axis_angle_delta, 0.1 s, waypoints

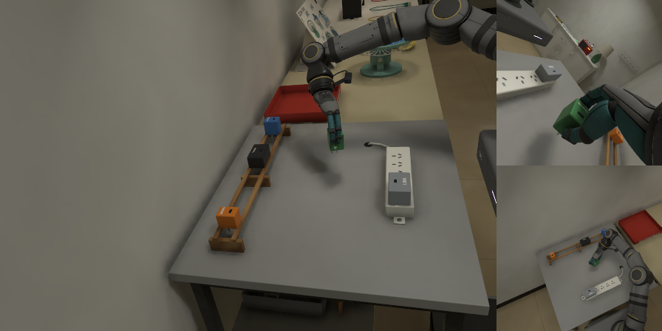R 503 -51 908, -6 21 -98, -27 94 21, 42, tips 13 12 104, 17 66 105, 3 66 105. Base. Camera 370 843 1399, 34 -79 -51, -94 -28 -18

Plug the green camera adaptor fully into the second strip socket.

position: -5.6 3.0 0.0; rotation: 0.05 0.04 1.00 32.2; gripper: 2.8; thumb: 0.1 1.8 -0.3; index: 0.0 -1.1 -0.2; middle: 0.1 -0.7 -0.2
